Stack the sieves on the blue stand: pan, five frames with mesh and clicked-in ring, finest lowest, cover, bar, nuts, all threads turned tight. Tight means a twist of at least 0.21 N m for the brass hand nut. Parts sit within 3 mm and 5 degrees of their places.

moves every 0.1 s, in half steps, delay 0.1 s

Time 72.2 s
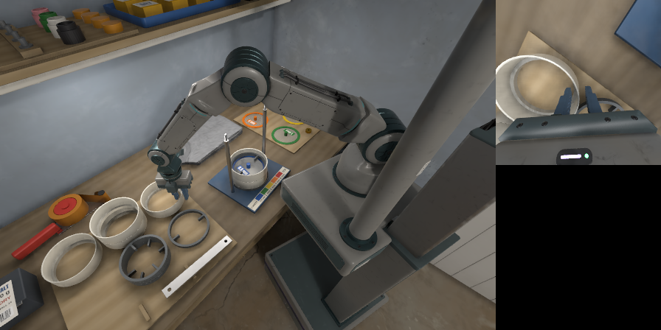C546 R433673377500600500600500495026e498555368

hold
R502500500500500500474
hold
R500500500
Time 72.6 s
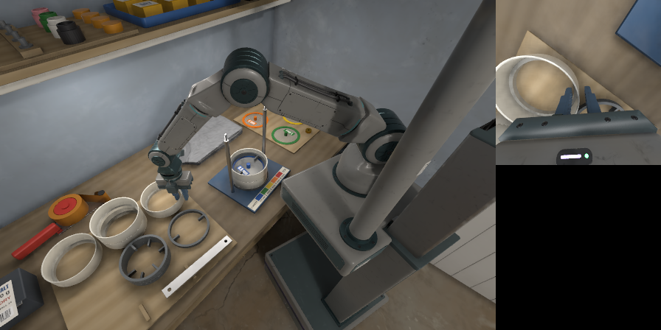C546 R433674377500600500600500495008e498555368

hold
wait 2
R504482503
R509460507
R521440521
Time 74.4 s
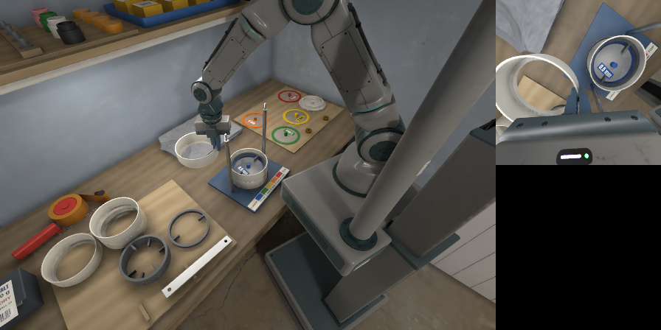C546 R471637406500600500600500495002e531518380

R596460536
R602470524
R606482511
R606500493
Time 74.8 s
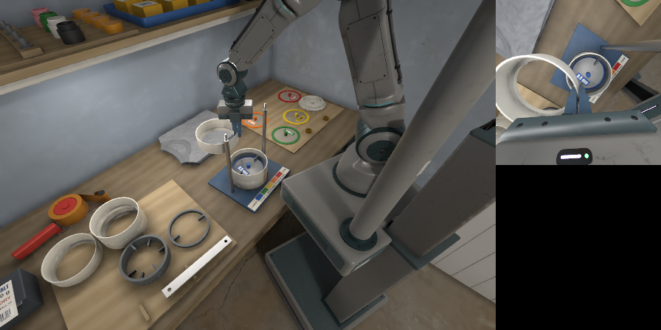C546 R490628413500600500600500495002e546510381

R600522480
R578548475
R556568477
R530574484
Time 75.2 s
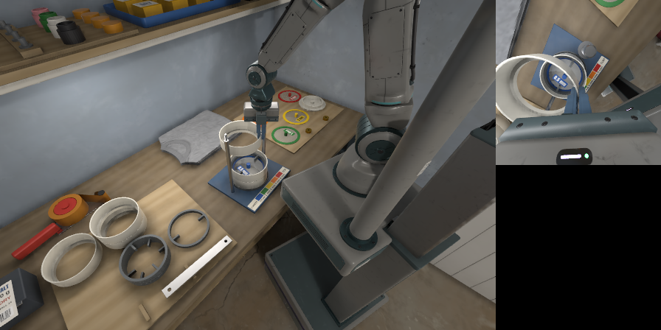C546 R510632410500600500600500495002e557506379

R516568490
R506552497
R504536499
R500518500
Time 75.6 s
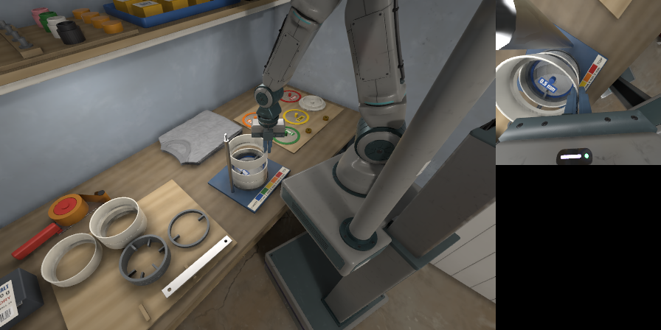C546 R514646407501600500600499495002e548510383

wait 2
R500498500
hold
R500502500
R500506500
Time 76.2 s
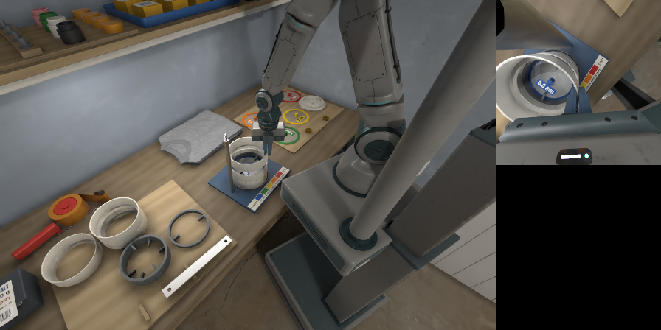C546 R514648407500600500600500495002e546511384

R500510500
R500512500
R500512500
R500512500
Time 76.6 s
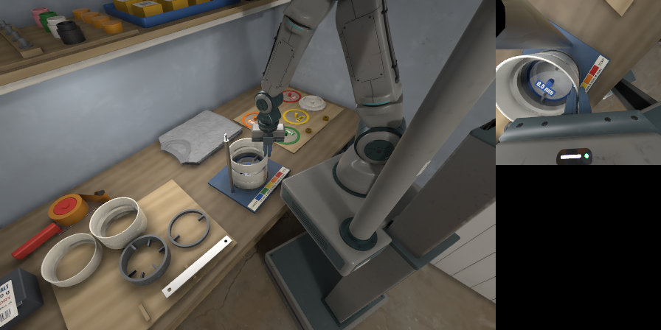C546 R514650407500600500600500495002e544512385

R500510500
R500512500
R500510500
hold
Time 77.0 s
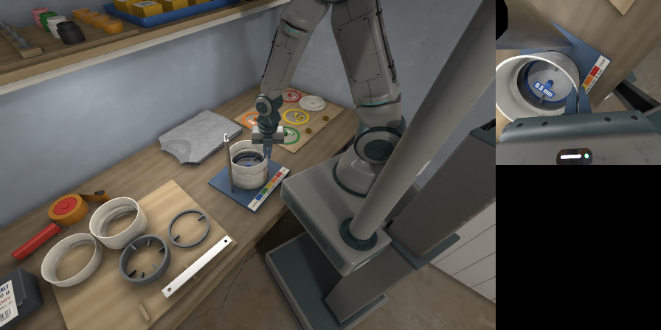C546 R514653407500600500600500495002e542513387

hold
hold
R500500500500500500515
hold
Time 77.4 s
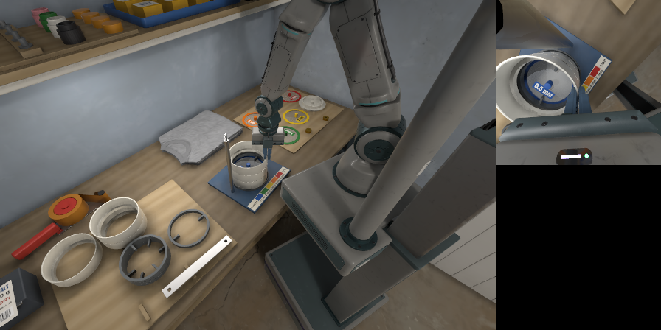C546 R514653407500600500600500495002e542513387

hold
hold
R500492500
R500474500
R508454503500498500500
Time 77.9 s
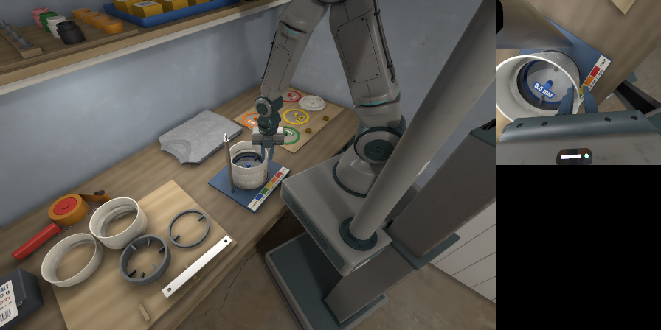C546 R514653407500600500600500495017e542513387

R523440509500494500500
R543438522500488500500
R567446540500480500500
R579462555500472500521
